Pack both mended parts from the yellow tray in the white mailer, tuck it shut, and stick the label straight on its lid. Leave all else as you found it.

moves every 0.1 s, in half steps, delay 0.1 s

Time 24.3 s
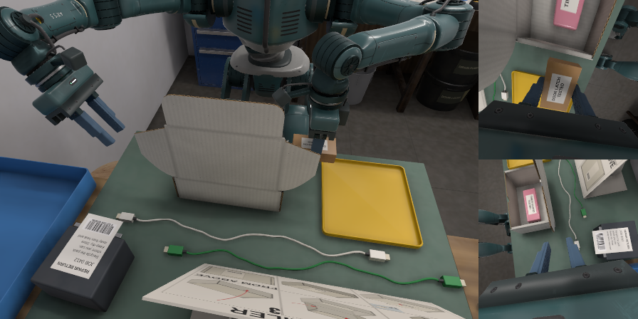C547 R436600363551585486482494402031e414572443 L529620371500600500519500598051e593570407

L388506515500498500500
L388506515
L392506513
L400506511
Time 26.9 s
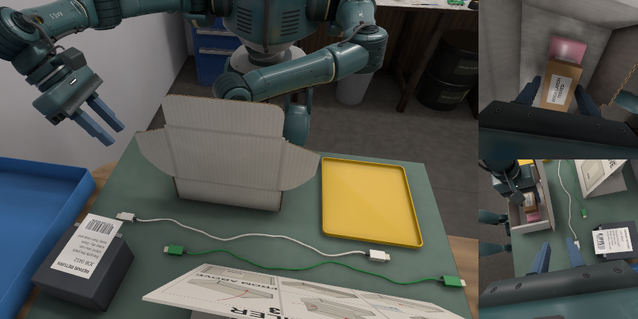C547 R436600363551585486482494402031e414572443 L491641376500600500518500598066e561579405

L528410497500500502500e532448501
L536408495502500506493
L556420492502500512500
L572436488501500518489
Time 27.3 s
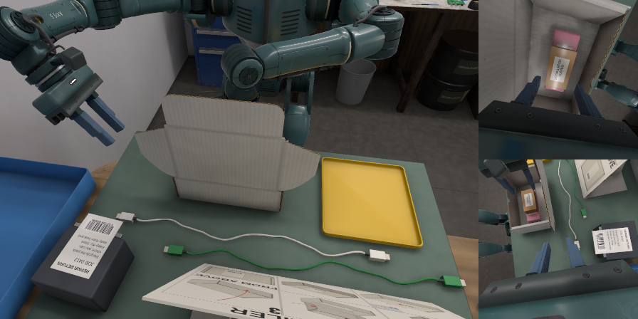C547 R436600363552584486482494402031e414572443 L496625375498600500518501598064e567572405

L586452484503500522500
L591460483503502526494
L593466483503502526500
L593466481503500526494
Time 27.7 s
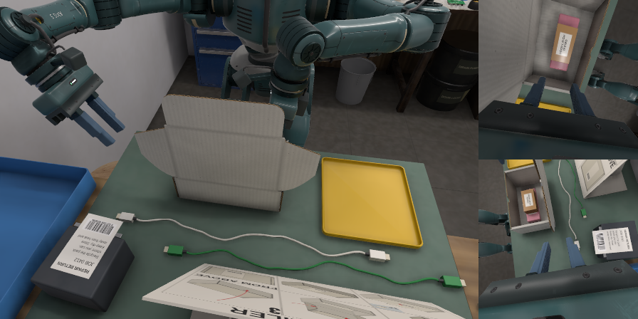C547 R436600363552584486482494402031e414572443 L516613372480598501519503598047e595571407

L591464481503500526500
L589464477503502526495
L577466460503502528500
L564466440503502530497
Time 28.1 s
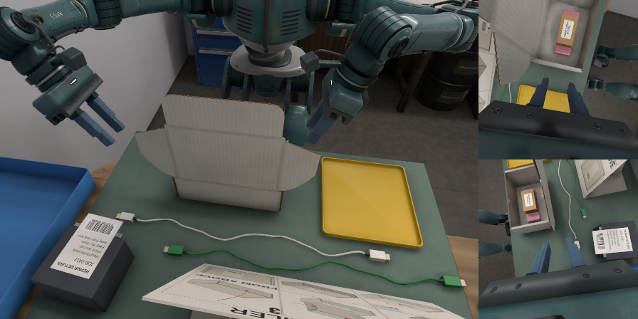C547 R436600363552584486482494402031e414572443 L535605367461592503519504598036e612574413

L532474421503500528500
L507480410501500522500
L490488420502500516500
L488494442502500512500
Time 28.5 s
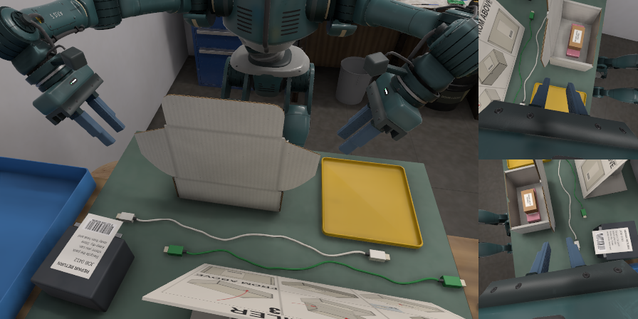C547 R436600363551585486482494402031e414572443 L541600350445583505518506598033e605576409

L491498468500500506500
hold
hold
hold
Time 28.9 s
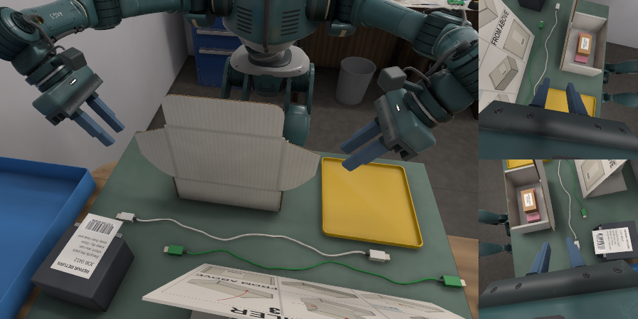C547 R436600363551585486482494402031e414572443 L539599344441581506518506598033e601575408

R518524501506500500500 L480522501504500500500
R536546501510500498500 L460542505510500498500
R548554497508500498500 L446550506510500498500
R550544495504500498495 L446540506506500498495
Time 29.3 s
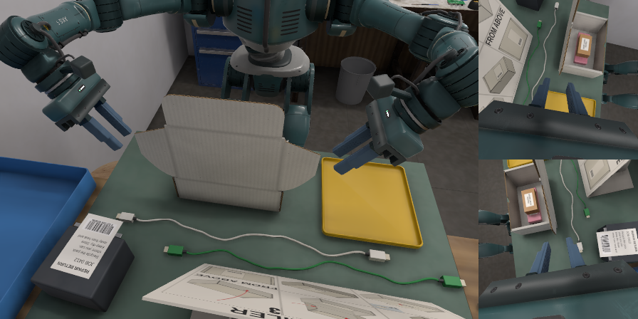C547 R439605363552585489482498402031e415574442 L535603345442581508518503598033e598577407

R548532493502500500500 L454530509
R540524493502500500495 L462524507500500500495
R524512497 L478514505500500500494
R508504498
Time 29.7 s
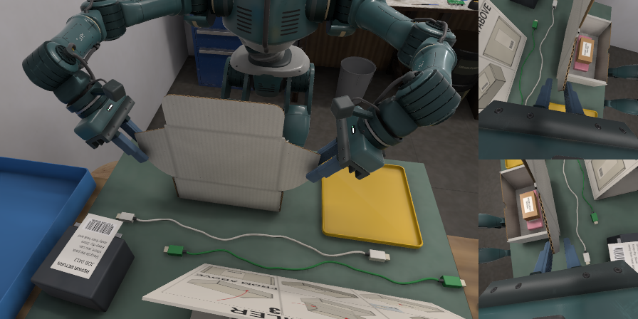C547 R450613361552585491482500402022e416578440 L525611347442581511518500598022e593581405

L500500500
R500500500500500500495 L500500498500500500495
hold
R500500500500500500495 L500500500500500500495
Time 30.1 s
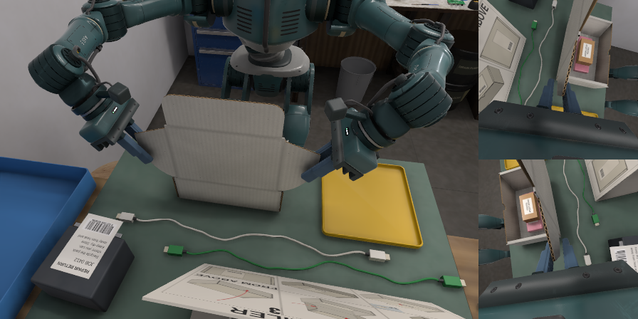C547 R450613361552585491482500402017e416578440 L524611347442581511518500598017e593581405

hold
R500500500500500500497 L502500500500500500496
hold
R500500500500500500497 L500500500500500500497
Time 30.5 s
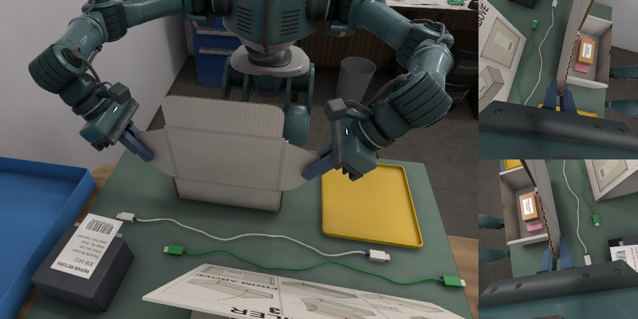C547 R450613361552585491482500402007e416578440 L524611347442581511518500598006e593581405

hold
hold
hold
R500500500500500500497
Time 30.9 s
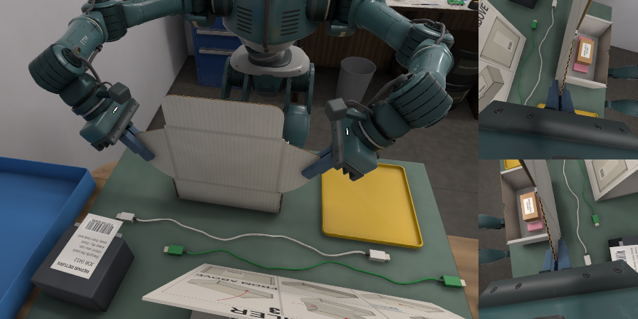C547 R450613361552585491482500402003e416578440 L524611347442581511518500598002e593581405

L500500500500500500504
hold
R500500500500500500504
hold
hold
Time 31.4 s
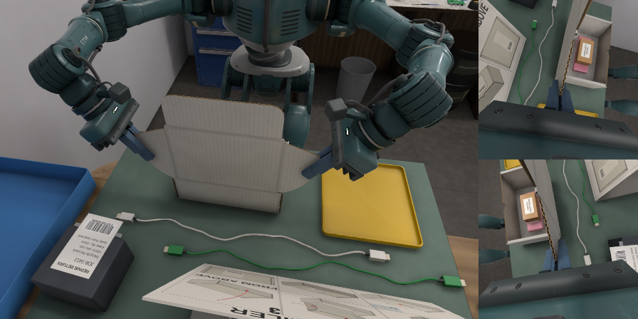C547 R450613361552585491482500402002e416578440 L524611347442581511518500598002e593581405

hold
hold
R500500506500512500500 L500500504498488500500e528492507
R502500510500524500500 L500500510498476500500
R504498514500532500500 L502500514500466502500
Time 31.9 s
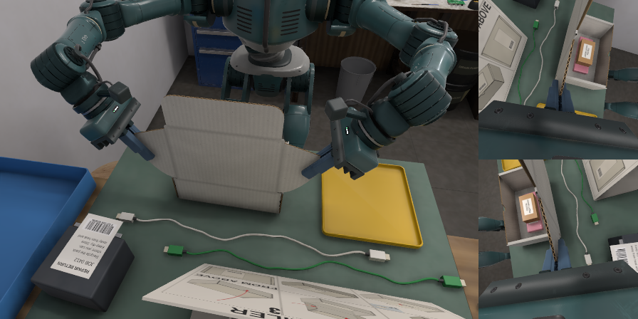C547 R450613362551585486474499403002e412578443 L524611348442581505510500600002e598580406

R506498514500536500500 L500500516500462502500
R508498514500538498500 L500500516500460500500
R508500514502540498500 L498500516500462500500
R510498514502540498500 L496500516500460500500
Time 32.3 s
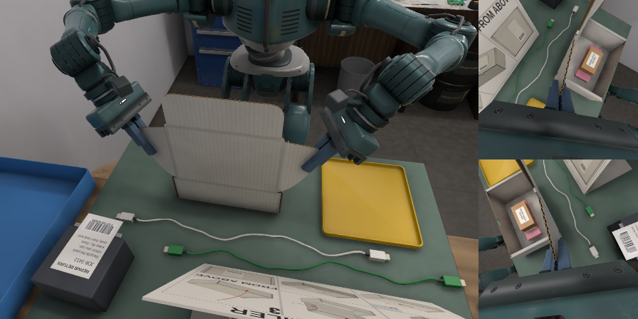C547 R451613365546585474452499412002e406577449 L524611351442581491486501599002e606580409

R510498514500540500500 L496500516500460500500
R512498512500540500500e485480524 L494500514500460500500
R512498510502540500500e491478518 L494500514502462500500
R514498510502540498500e496480512 L492500514502460500500
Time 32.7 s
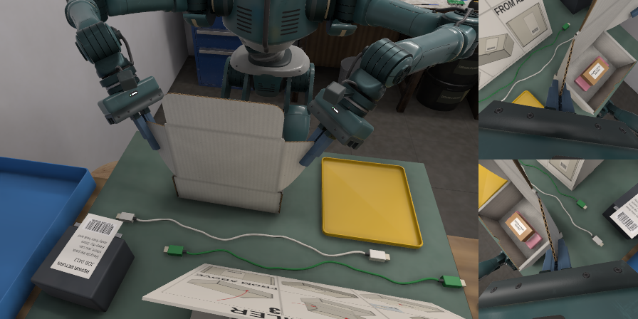C547 R454613368536585460426499432002e401574457 L523611354447581473455500589002e613577413

R514500510502540498500 L492500514500460500500
R516498508500538500500 L490500512500462500500
R516498506500538500500 L490500512500462500500
R518498505500540500500 L488500512500460500500
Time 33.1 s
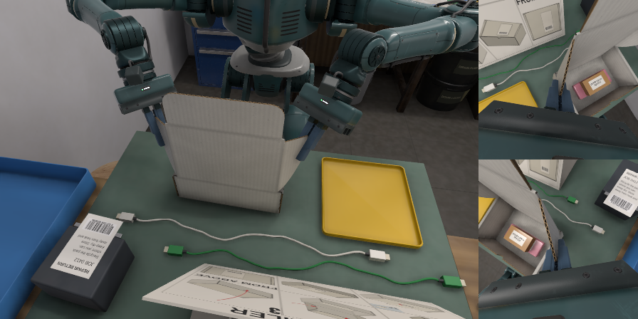C547 R456613370523585452410499456002e401570458 L522611357457580459431500572002e613573413

R518500505502540498500 L486500512500460500500
R518500505502538498500 L486500510502462500500
R518500503502538498500 L484500508502462500500
R520498501500538500500 L484500508500462500500
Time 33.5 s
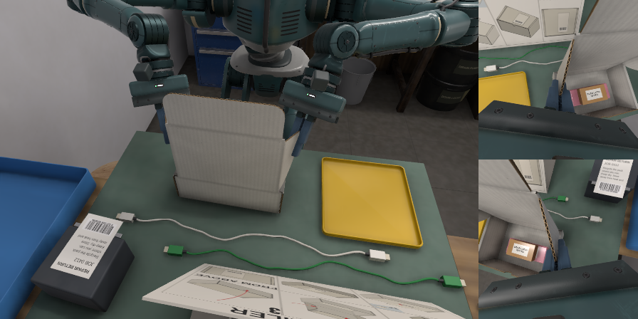C547 R460613371508585448401500484002e404566455 L519611359471581449413500549002e607569411

R520498501500538500500 L484500508498462500500
R520500503496536500500 L484502508496462502500e456480489
R518504505490534500500 L484506510490464502500
R518508509482530499500 L488510514482472503500
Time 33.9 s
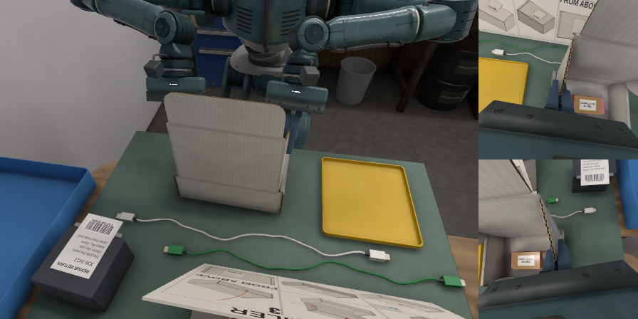C547 R463614372493583444401499512002e409563450 L516611361486578440403500523002e598566409

R516512510476524501500e510498490 L492514516476478505500
R512516512470512503500e502502498 L496518516470488507500
R508520516464504505500 L498520516464496507500
R506522516464498505500 L502522516464500505500
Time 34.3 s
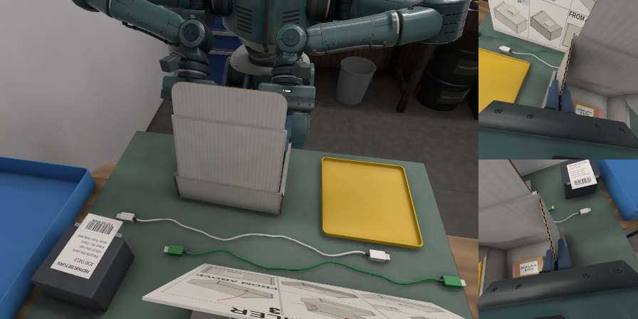C547 R465617375483568429403500524002e410564449 L515615364489563423401498512002e596568408

R506524514464498505500 L502524516464500505500
R506526512468498503500 L502526512464500505500
R506528512474498501500 L500526510464500503500e480528489
R506528512488496500500 L498526510468502501500e472510491
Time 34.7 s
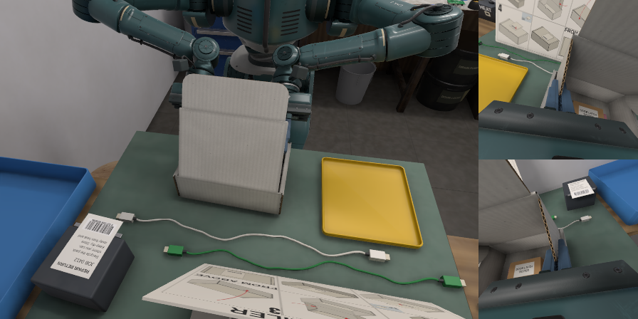C547 R465621378480547414403502523003e409571448 L516619367486539409401496513003e595574406

R506528510 L498526508474502499500e448458497
R504524506504494498504 L500520502484502498504e448442503
R504518504504494498510 L500516500494502496500e468464503
Le486486502
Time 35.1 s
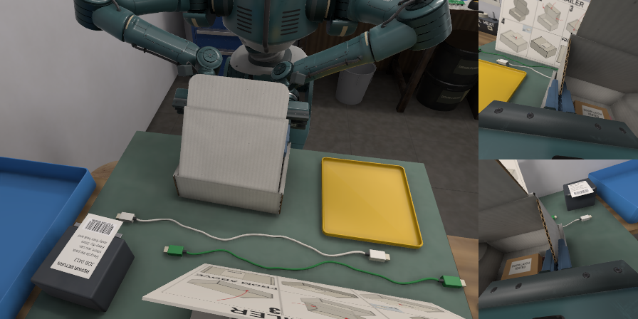C547 R466625380481546413402501522012e409573447 L516622369484526405401496515003e587567406

R500504498
hold
R500500504502498500511
R503492530508488504500e487480520
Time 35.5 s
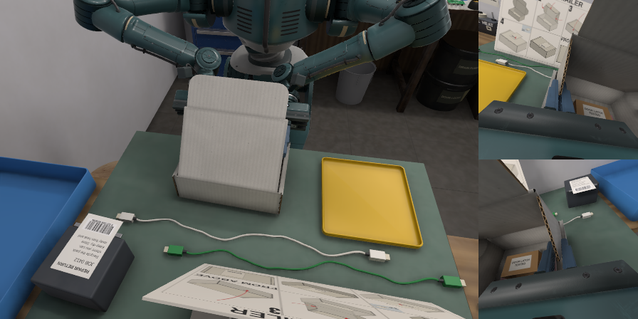C547 R466626380483547414402501520022e409573448 L516623369484526405401496516003e586566406

R506480558514478508509
R502474564518474513500
R495474550520472515500
R483476530522470517500
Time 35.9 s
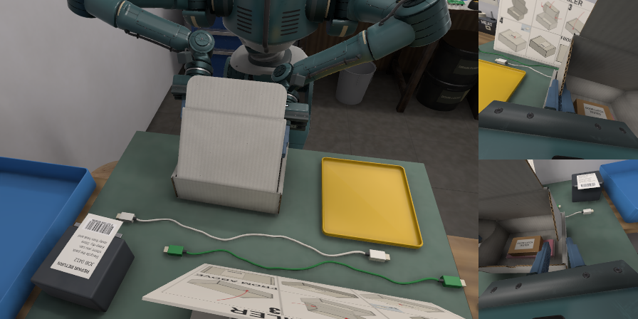C547 R467622390492555417400493505031e404568454 L516623369484526405401496516003e586566406

R476478515522470515503
R472476511522470515500
R472476509522470515500e480474559
R472476509522470515500
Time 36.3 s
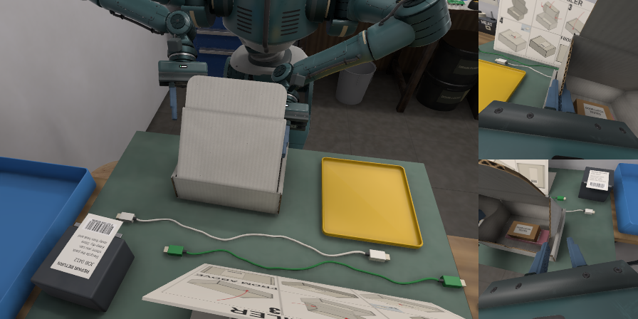C547 R461616395504568427404483479034e396562471 L516623369484526405401496516003e586566406

R472476509522470515504
R472476511522470515500
R476476509522470515500
R480472507520470517500
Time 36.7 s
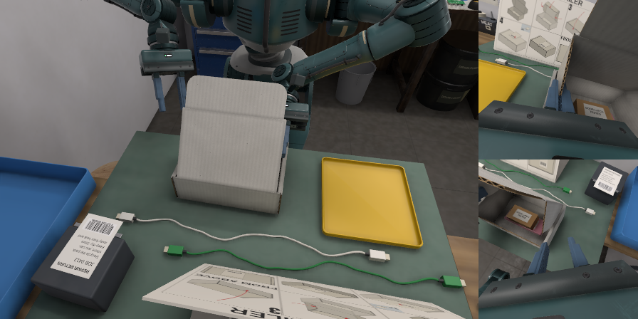C547 R455610397511579440413479456038e394559479 L516623369484526405401496516003e586566406

R484470504520470517505
R490468500522470515500
R496464494522470515504
R506458488522470515500
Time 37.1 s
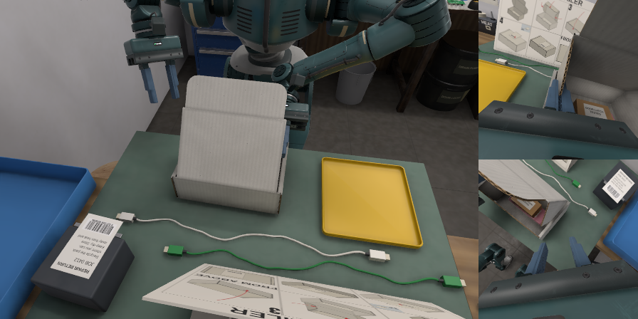C547 R453603397514588455428478435047e396555477 L516623369484526405401496516003e586566406

R515456482522470515505
R519452479522470515500e545458449
R523450477520470515504
R525448475520470515500
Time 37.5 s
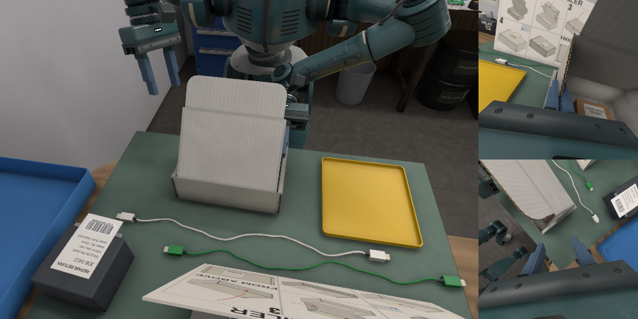C547 R457593393512595472446483418056e405547467 L516623369484526405401496516003e586566406

R527452473522470515504
R539458469522470515500
R557468466520470513503
R577488464516476510500
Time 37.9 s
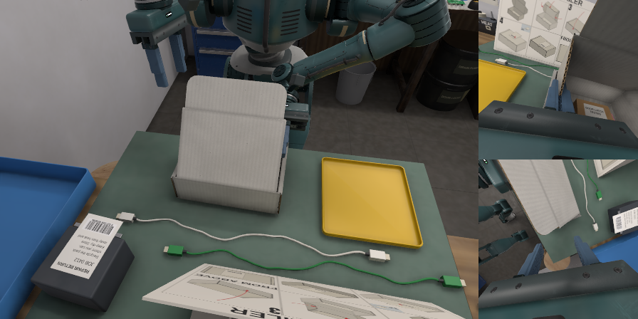C547 R465584386507599489467492406063e420542453 L516623369484526405401496516003e586566406

R593508461512482510500
R597518461510486508500e602502441
R593518463508486506503
R575516470506490504500
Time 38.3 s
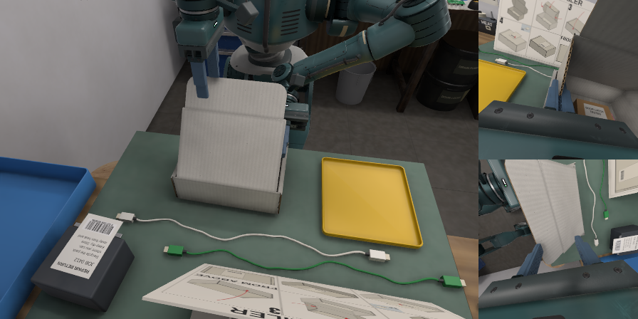C547 R485586378501600498479498402066e442543440 L516623369484526405401497516003e586566406

R553512481504494502500
R526506489502496500500
R508502496500498500500
hold
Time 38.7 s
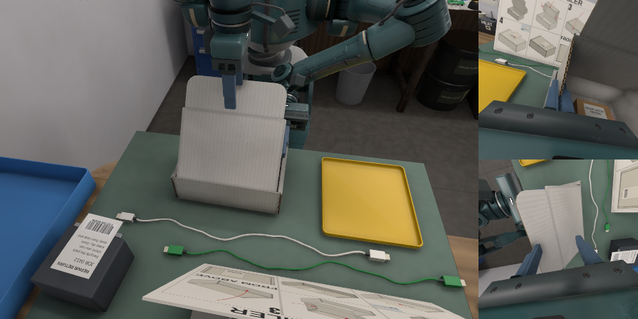C547 R492587376500600500483500402066e450545437 L516623369484526405401496516002e586566406

hold
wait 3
R498502498
hold
hold
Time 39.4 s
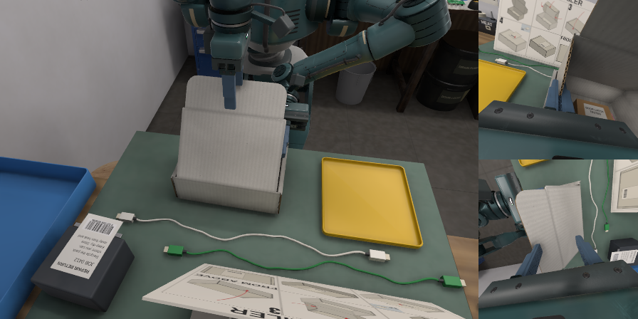C547 R492588376500600500482500402066e450545437 L516623369484526405401496516002e586566406

hold
R494518498500502500500
R488534496500504500500
R492538504
R500534514
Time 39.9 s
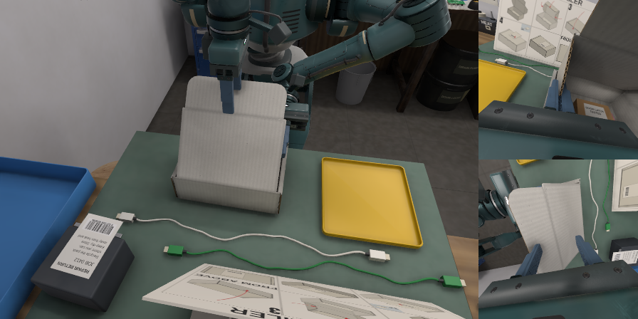C547 R490592375500600500481500402066e447546436 L516623369484527405401497516003e586566406

R503536518
R502542516
R503548518
R503548518
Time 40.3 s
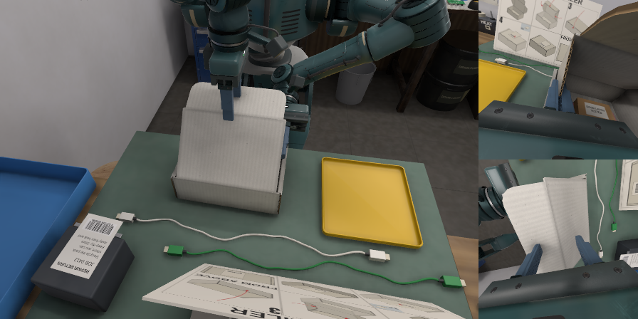C547 R491598379500600500480500402066e443547437 L516623369484526405401497516003e586566406

R502546510
R500544498
R498542488e504512492
R496538484498500502500
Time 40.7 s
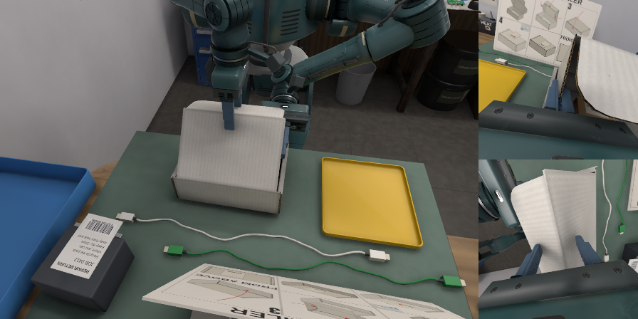C547 R491606380500600500480500402066e442550436 L516623369484526405401497516003e586566406

R497534480488500504500
R495542478480500505500
R495540482484500504495
hold
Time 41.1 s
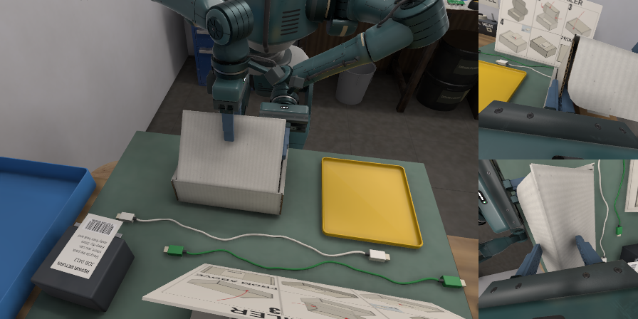C547 R491612376499600492481492402067e441550436 L516624369485527405401498515003e585566406

R500512502498500502495
R500512502500500502495
hold
R500510504504500500500
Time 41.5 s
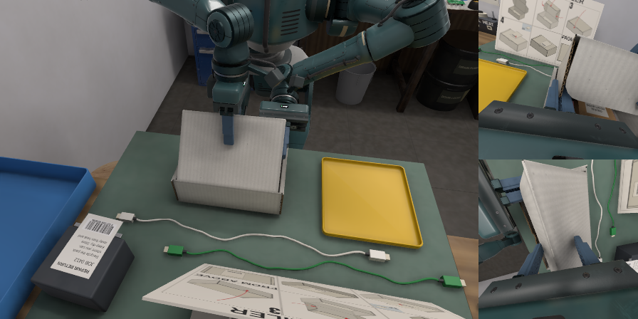C547 R490612376498599489481489403060e441550436 L516623369485527405401498515003e585566406

L500498498500500500510
hold
hold
hold
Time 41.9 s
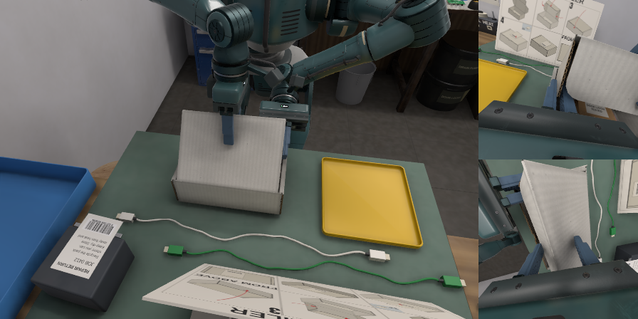C547 R490612376498599489480489403060e441550436 L516623369485527405401498515012e586566406

L500500504500500500511
L503500524
L505498548
L510500556
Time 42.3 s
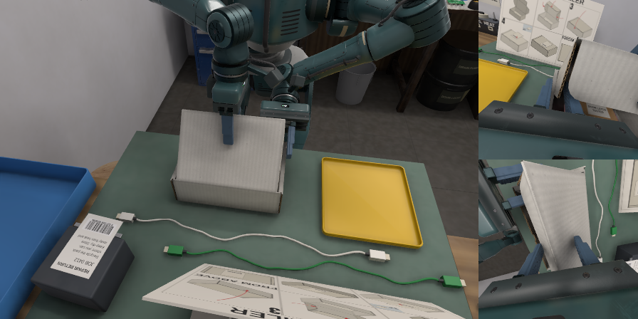C547 R490612376498599490481490402060e441550436 L517623370485527405401498515024e586566406

L521504545504502498500
R502510500500500500500 L540504517514508494500
R502510502498500500500 L554504490526514491500e599460533
R502512504496500502500 L535508467532516489500e589458537
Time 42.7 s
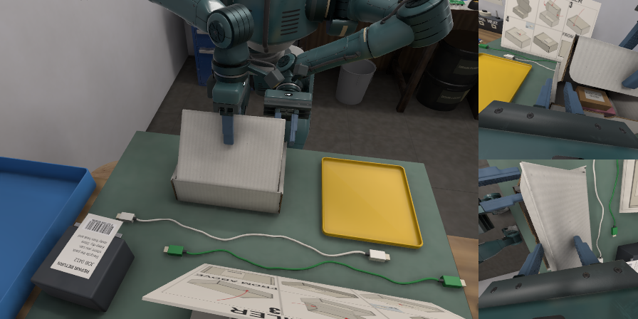C547 R490613376498599489481489402059e440550436 L522623379481533408402499520025e596563409

R498514504492500502500 L507514454532512491500e551474525
R498518508488500504500 L493520462524508495500e520486513
R498522510484500504495 L495522476514504496500e504500502
R500526512478500505500 L498516488e498502498
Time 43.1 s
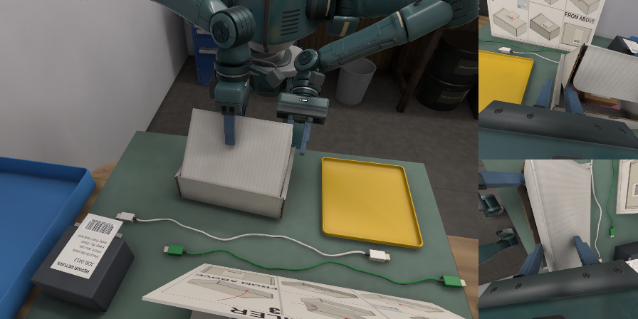C547 R491615377497598481481481404060e438548438 L524626372476551418404500528024e602559413

R500530514474500507495 Le498506496
R502534516472500509500
R501540518472500507500
R501548518474500507496
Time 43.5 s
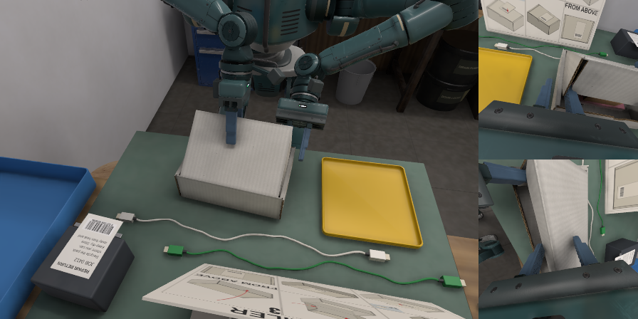C547 R491618379492591459481459411058e437543442 L524629371476554419404500529024e602560412

R501550518482500507500
R501546520504498502500
R501540520526498497510
R499540524542498495504
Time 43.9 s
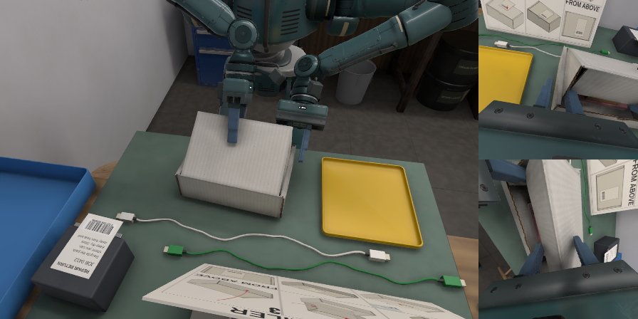C547 R492621380491584446482445418058e438541442 L525630372477555420404501529024e602560412

R499540524548498495507 L498480494
R501546530552498493500 L500470496498500502500
R503550532552498493503e503542474 L506454494496502500500
R503560536554498494500 L522438489494508492500e545478529
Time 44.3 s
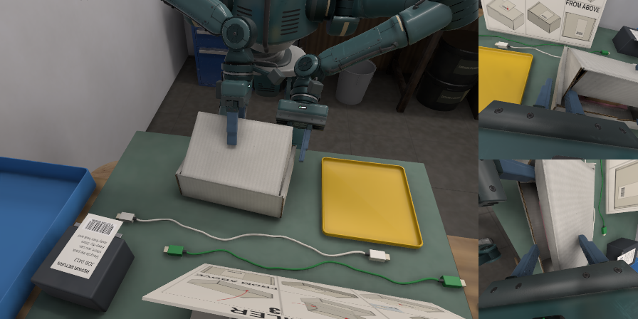C547 R492620383495594465480465408084e436545441 L525628371477555420404502529025e603559413

R501568536556498496500 L541430481492514484500e569478542
R497580534558498498500 L557426474491518480500e587486552
R496506496498502502500 L490514502502494508500e484510490
R488512496490504506510 L472530507503484518500e459510475
